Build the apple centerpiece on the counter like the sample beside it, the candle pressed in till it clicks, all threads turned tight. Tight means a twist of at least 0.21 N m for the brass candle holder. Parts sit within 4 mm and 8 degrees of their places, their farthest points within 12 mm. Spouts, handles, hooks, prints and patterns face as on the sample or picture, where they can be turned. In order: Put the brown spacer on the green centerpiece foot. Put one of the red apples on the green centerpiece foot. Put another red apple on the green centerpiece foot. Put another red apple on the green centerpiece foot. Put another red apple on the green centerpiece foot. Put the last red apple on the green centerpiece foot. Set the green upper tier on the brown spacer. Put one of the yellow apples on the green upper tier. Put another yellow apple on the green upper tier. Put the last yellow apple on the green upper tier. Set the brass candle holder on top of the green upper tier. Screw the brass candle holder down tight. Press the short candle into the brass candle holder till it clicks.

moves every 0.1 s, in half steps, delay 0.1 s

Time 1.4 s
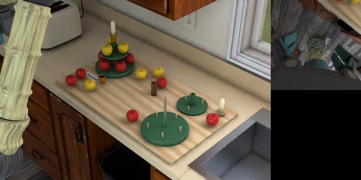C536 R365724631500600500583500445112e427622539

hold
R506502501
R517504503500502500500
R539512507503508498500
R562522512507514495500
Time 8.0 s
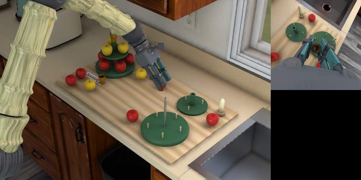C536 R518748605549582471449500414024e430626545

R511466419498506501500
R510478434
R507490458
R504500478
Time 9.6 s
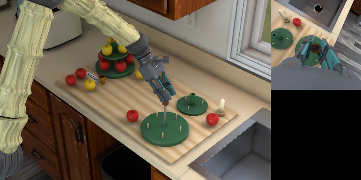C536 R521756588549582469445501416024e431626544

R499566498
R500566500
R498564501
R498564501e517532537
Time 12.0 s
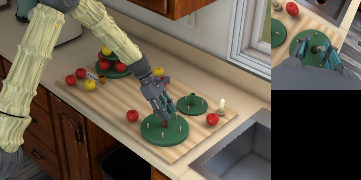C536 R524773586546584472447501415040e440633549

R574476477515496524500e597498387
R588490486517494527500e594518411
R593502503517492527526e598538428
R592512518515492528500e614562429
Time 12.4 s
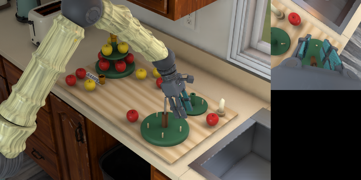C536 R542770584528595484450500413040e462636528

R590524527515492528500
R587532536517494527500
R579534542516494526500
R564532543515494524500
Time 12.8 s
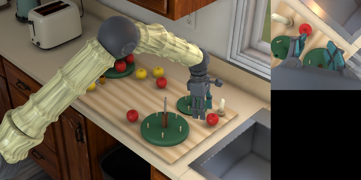C536 R561776591507600496455500411066e486656518

R549524534510496517500
R532516521505498507500
R515508514e513522505
hold
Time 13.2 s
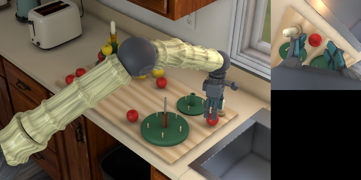C536 R570780596499600500457500410066e494668519

hold
hold
hold
R498500501
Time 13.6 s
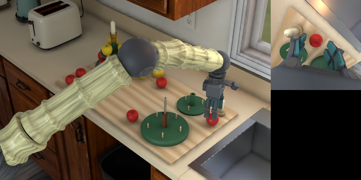C536 R570780596500600500457500410066e494668519

hold
R497498502
hold
hold
hold
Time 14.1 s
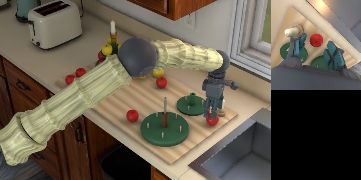C536 R569780597500600500457500410066e494668519

R499508498
R500520497
R500536497
R499546498
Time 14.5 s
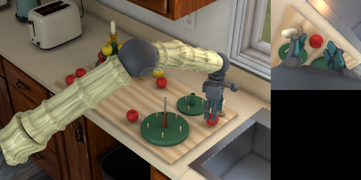C536 R570784596500600500457500410066e495670520

R498542501
R498528501
hold
R497500500
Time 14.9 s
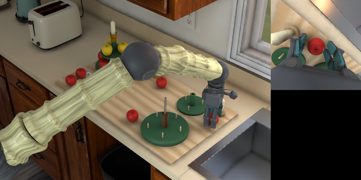C536 R570791596500600500457500410066e496673522

R497498500500500500460
R500498500500500500460
R500498500500500500460
R498500501500500500490
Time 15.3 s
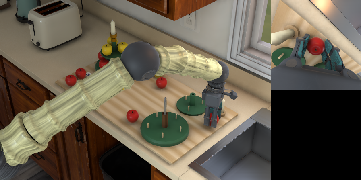C536 R570791596499600500457500410048e496673522

R498496501500500500490
R498488501500500500490
R496476501
R477470502500494500500
R453468506500486500500e484466482
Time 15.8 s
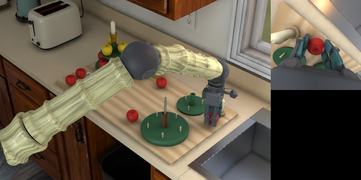C536 R569788596499600500457500410048e495670521

R431466510500478500500e479458478
R416464513500472500500e473450480
R409462513498470501500e471448479
R408462512498470501500e472452478
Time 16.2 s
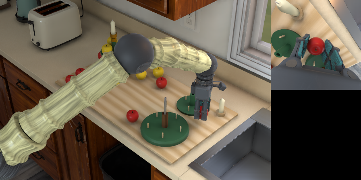C536 R554781598500600501474501403048e489660516

R414472510498474501500e473460480
R423482508498476501500
R443494506501484502500
R465502503501494502500
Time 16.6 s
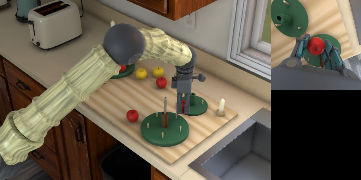C536 R536776600500600500493500400048e484652513

R486502500
hold
hold
hold
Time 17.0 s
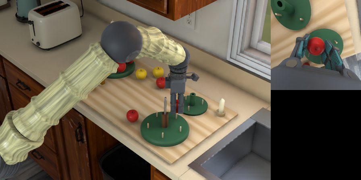C536 R533776600500600500494500400048e484652513

hold
hold
R499500498
hold
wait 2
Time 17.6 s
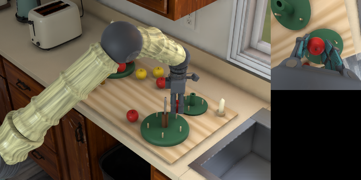C536 R533776600500600500494500400048e484652513

R498506501
R498516501
R498524501
R500526500
R499526498
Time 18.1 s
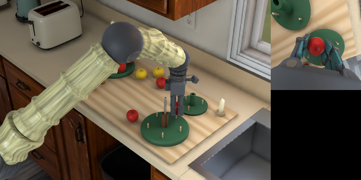C536 R533780600500600500494500400048e485653515

R497524500
R498518501
R498510501500500500516
R498504501e505504497
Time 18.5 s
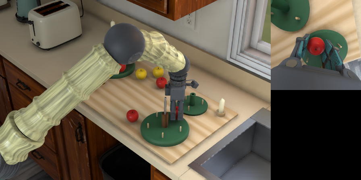C536 R533785600500600500494500400048e486655516

Re504502495
hold
R500496500
R500486500
